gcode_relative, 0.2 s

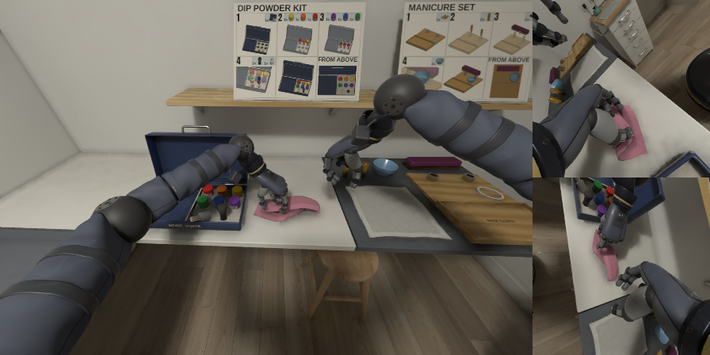R 509 -235 202, -11 -27 -96, 76 60 -26, 34, tips 15 23 124, 24 71 125, 6 71 125, -10 40 66, -22 39 60. L 568 -58 56, 1 3 -100, 31 95 3, 25, tips 15 -19 124, 15 -74 125, 6 -43 74, -10 -40 66, -21 -39 60. Base. Head -4 36. Camera 137 -6 497, 80 -6 -59, -7 -100 0

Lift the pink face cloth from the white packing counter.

T2 G91 G1 X0.7 Y0.4 Z-12.2 A0.0 B0.0 C0.2 S18.7
T2 M100 (thumb) 0.2 -3.9 -0.1
T2 M100 (index) -0.2 4.0 -0.2
T2 M100 (middle) -0.9 0.1 -0.5
